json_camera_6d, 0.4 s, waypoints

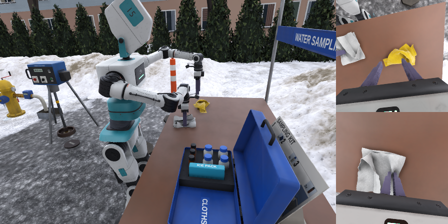R 118 84 1370, 5 91 42, -5 42 -90, 8. L 237 -163 1552, 6 91 41, 25 -42 87, 70. Base. Camera 667, -5 -91 -42
{"right": {"position": [0.118, 0.084, 1.370], "rotation": [0.997, -0.029, -0.065, -0.046, 0.424, -0.905], "gripper": 0.008}, "left": {"position": [0.237, -0.163, 1.552], "rotation": [-0.966, -0.053, 0.252, 0.251, -0.416, 0.874], "gripper": 0.070}, "base": [0.000, 0.000, 0.000]}

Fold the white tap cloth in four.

{"right": {"position": [0.116, 0.065, 1.367], "rotation": [0.997, -0.024, -0.072, -0.055, 0.416, -0.908], "gripper": 0.006}, "left": {"position": [0.237, -0.163, 1.553], "rotation": [-0.966, -0.054, 0.252, 0.251, -0.415, 0.874], "gripper": 0.070}, "base": [0.000, 0.000, 0.000]}
